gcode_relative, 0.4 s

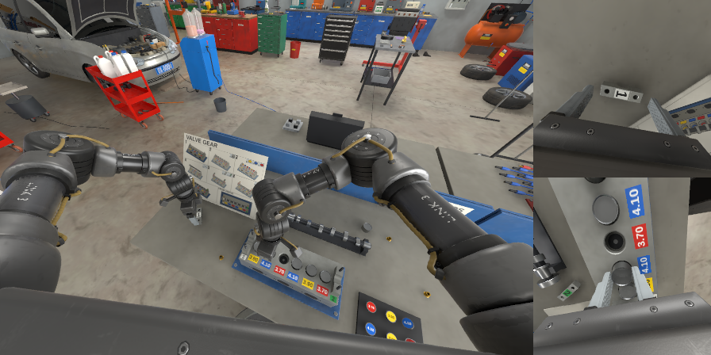R 349 18 104, 0 0 -100, -95 30 0, 34. L 501 363 39, 0 0 -100, 95 30 0, 96. Base. Camera 129 9 737, 66 7 -75, 11 -99 0

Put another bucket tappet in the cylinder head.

T1 G91 G1 X-0.1 Y0.0 Z-14.3 A0.0 B0.0 C0.0 S29.4
